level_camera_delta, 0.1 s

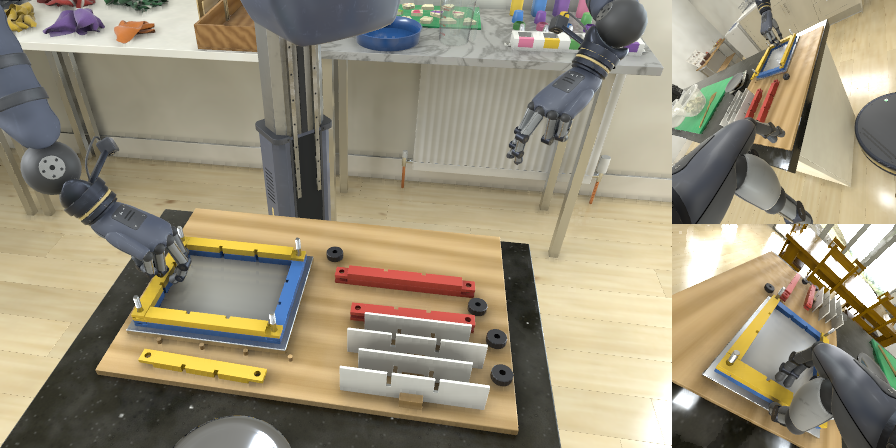R -280 584 622, 3 100 2, 98 -2 -19, 27, tips 14 25 124, 24 68 126, 7 67 125, -10 41 60, -21 38 57. L 348 489 830, 0 100 0, 86 0 52, 96, tips 15 12 123, 24 -105 124, 6 -106 125, -10 -40 67, -21 -39 60. Base. Camera 635, -1 62 78, 100 2 0

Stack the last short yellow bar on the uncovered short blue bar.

R500494499500498500501t500500500i500501500m500500500r500499504l500501502 Lt500500500i500500500m500500500r500500500l500500500 B500500500
